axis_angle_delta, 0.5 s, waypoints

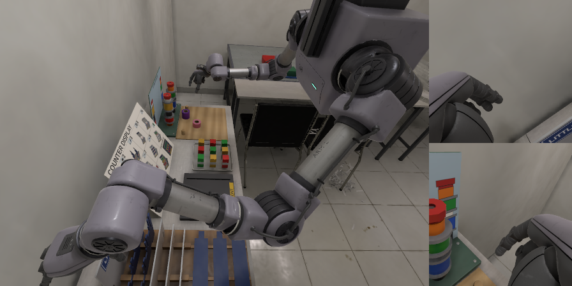R 456 -540 1010, 31 16 -94, 39 -92 -2, 47, tips 15 4 124, 24 88 125, 5 43 74, -11 41 66, -27 38 60. L 615 441 1146, 0 -2 -100, -100 1 0, 96, tips 15 12 123, 26 -105 124, 5 -106 125, -16 -106 122, -40 -102 103. Base. Camera 397 611 1633, -6 -73 -68, -100 2 7

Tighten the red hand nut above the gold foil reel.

done
